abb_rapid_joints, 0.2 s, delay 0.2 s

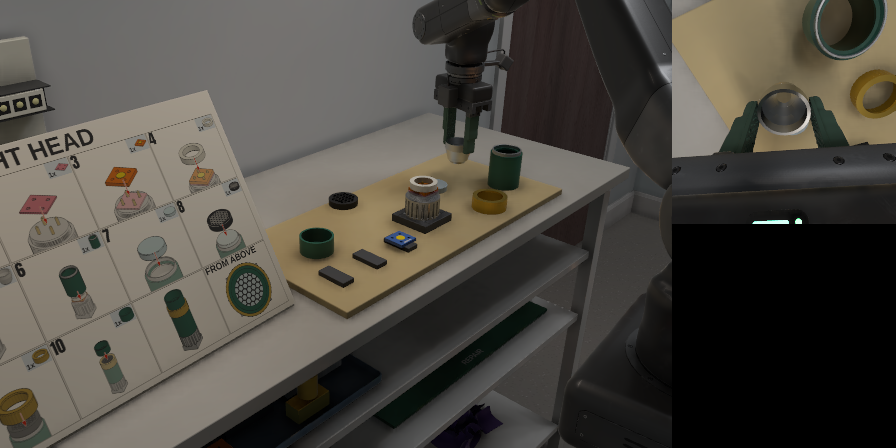R joints 28 58 56 0 66 -98, 601 -367 94, 0 0 -100, -94 34 0, 48. Torso joints 460. Base. Camera -35 760 560, 57 -69 -45, -77 -64 0
MoveAbsJ [28.4,58.2,55.6,0.0,66.1,-98.3], vmax, fine, tool0;
g_MoveTo 48.5;
Set_torso [460.2];
Set_base [0.0,0.0,0.0];

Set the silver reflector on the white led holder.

MoveAbsJ [21.4,47.8,69.3,0.0,62.9,-91.4], vmax, fine, tool0;
g_MoveTo 44.5;
Set_base [0.0,0.1,0.0];
